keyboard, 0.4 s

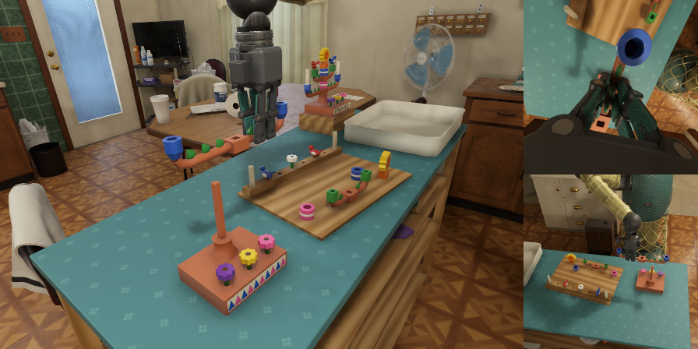R -14 191 585, 0 100 0, 74 0 -68, 15. Camera 436, -2 44 90, 100 5 0

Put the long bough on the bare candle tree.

> a32 f19 s44 x5
